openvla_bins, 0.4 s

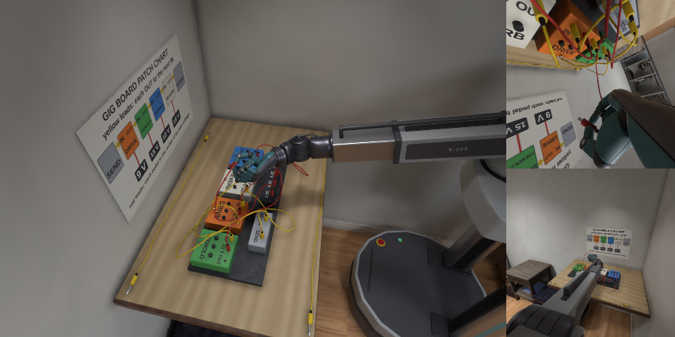R -68 -14 899, -95 -28 -15, -24 94 -26, 0, tips 19 37 104, 19 57 104, 7 32 70, -8 28 64, -17 31 56. Base. Camera 902, -1 -69 -72

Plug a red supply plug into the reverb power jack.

133 123 145 110 117 96 0 128 129 128 128 127 128 128 128 128 128 128 128 128 128 128 128 128 128
